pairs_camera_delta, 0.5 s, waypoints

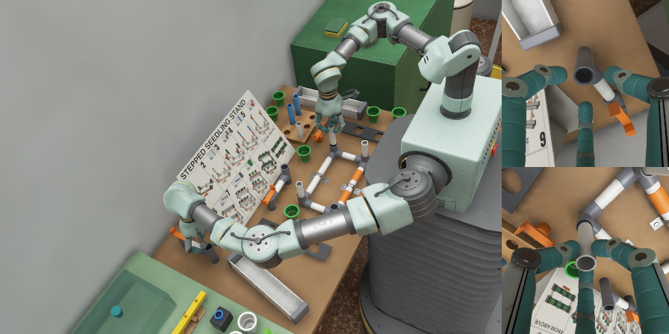R 275 -135 1621, 20 64 74, -29 76 -58, 16, tips 0 -15 146, 14 8 146, -14 9 146. L -140 230 1457, 20 63 75, -59 69 -42, 46, tips 0 31 147, 26 -15 147, -27 -15 147. Base. Camera 1329, -20 -63 -75

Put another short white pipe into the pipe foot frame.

R: position x=+5 y=+16 z=+20 rotation rx=-0.4 ry=-0.3 rz=+0.3 grip=-15 thumb thumb_x=+0 thumb_y=+13 thumb_z=-7 index index_x=-18 index_y=-10 index_z=-11 middle middle_x=+16 middle_y=-11 middle_z=-10 | L: position x=+0 y=+0 z=+0 grip=+1 index index_x=+1 index_y=+0 index_z=+0 middle middle_x=-1 middle_y=+0 middle_z=+0 | base forward=+0 left=+0 turn_left=+0.0
